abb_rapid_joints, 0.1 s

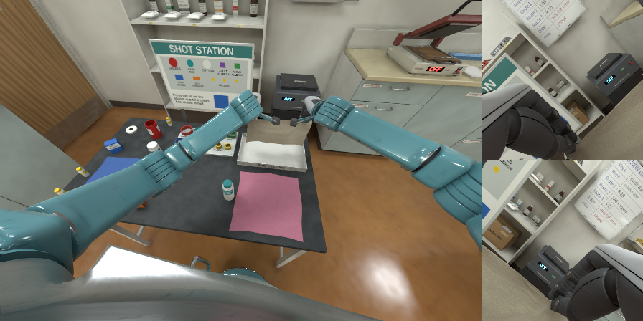R joints 77 25 -78 83 21 -58 66, 674 -105 229, 37 3 -93, 92 8 38, 0, tips 13 42 123, 22 47 125, 4 54 123. L joints 55 9 -45 84 -3 -75 50, 656 83 228, 37 4 -93, -93 -8 -37, 0, tips 12 -40 125, 21 -46 124, 4 -48 126. Torso joints 358. Base. Camera 126 15 608, 61 14 -78, 22 -98 0
T_ROB_R: MoveAbsJ [76.6,25.5,-78.3,82.6,21.5,-57.7,65.7], vmax, fine, tool0;
T_ROB_R: g_MoveTo 0.0;
T_ROB_R: Set_thumb [12.9,42.0,122.5];
T_ROB_R: Set_index [21.9,47.4,124.7];
T_ROB_R: Set_middle [4.0,54.3,123.1];
T_ROB_L: MoveAbsJ [55.0,9.1,-45.4,84.1,-3.1,-74.7,49.7], vmax, fine, tool0;
T_ROB_L: g_MoveTo 0.0;
T_ROB_L: Set_thumb [12.1,-40.2,124.9];
T_ROB_L: Set_index [20.5,-45.5,123.8];
T_ROB_L: Set_middle [4.2,-48.1,125.9];
Set_torso [358.1];
Set_base [0.0,0.0,0.0];

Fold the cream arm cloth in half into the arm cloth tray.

T_ROB_R: MoveAbsJ [76.6,25.6,-78.3,82.6,21.4,-57.6,65.7], vmax, fine, tool0;
T_ROB_R: Set_thumb [19.2,70.6,107.6];
T_ROB_R: Set_index [17.9,25.0,112.7];
T_ROB_R: Set_middle [4.7,49.5,120.2];
T_ROB_L: MoveAbsJ [55.0,9.2,-45.4,84.2,-3.1,-74.6,49.6], vmax, fine, tool0;
T_ROB_L: Set_thumb [20.0,-77.8,104.9];
T_ROB_L: Set_index [18.9,-27.6,113.9];
T_ROB_L: Set_middle [5.8,-34.6,117.7];
Set_base [0.2,0.1,0.0];
